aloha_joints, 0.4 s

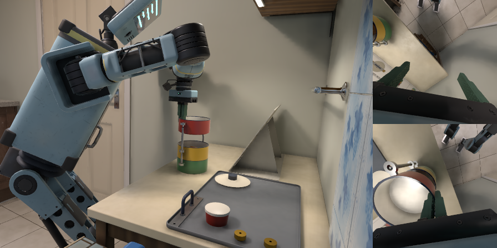R joints 136 28 -102 117 105 -81 44, 407 -82 199, 0 -1 -100, -67 74 0, 4. L joints 144 41 -99 104 -69 94 -118, 478 191 295, 0 0 -100, 0 100 0, 110. Torso joints 403. Base. Camera 192 -1082 346, 23 96 -16, 97 -22 4
[2.506, 0.714, -1.725, 1.806, -1.198, 1.639, -2.063, 1.00, 2.381, 0.487, -1.774, 2.037, 1.825, -1.414, 0.762, 0.03, 0.403, 0.000, 0.000, 0.000]

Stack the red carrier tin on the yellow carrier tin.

[2.506, 0.714, -1.725, 1.807, -1.198, 1.639, -2.063, 1.00, 2.373, 0.484, -1.781, 2.040, 1.811, -1.408, 0.767, 0.00, 0.403, 0.000, 0.000, 0.000]
